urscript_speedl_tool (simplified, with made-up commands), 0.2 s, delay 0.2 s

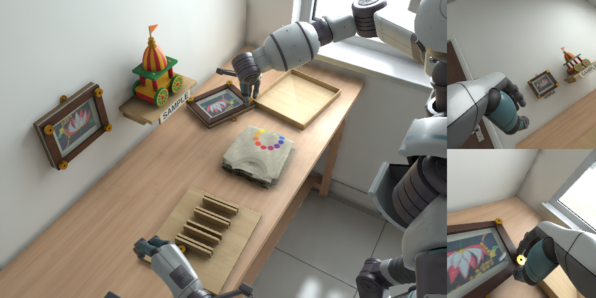R 90 1058 1348, 1 100 0, 36 -1 93, 35, tips 21 30 153, 34 86 155, 9 87 155. L -171 865 517, -56 64 53, 46 77 -44, 24, tips 21 -35 153, 30 -80 155, 6 -80 155. Base. Camera 1112, -1 71 71, 100 1 0

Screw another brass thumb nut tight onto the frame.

right: speedl(in_tool([-0.001, -0.002, 0.002, 0.00, 0.00, -1.97]), a=5)
right: rq_move(179)
right: set_thumb([0.000, 0.000, 0.000])
right: set_index([0.000, 0.000, 0.000])
right: set_middle([0.000, 0.000, 0.000])
left: speedl(in_tool([0.000, 0.000, 0.000, 0.00, 0.00, 0.00]), a=5)
left: rq_move(203)
left: set_thumb([0.000, 0.000, 0.000])
left: set_index([0.000, 0.000, 0.000])
left: set_middle([0.000, 0.000, 0.000])
set_base([0.000, 0.000, 0.00])
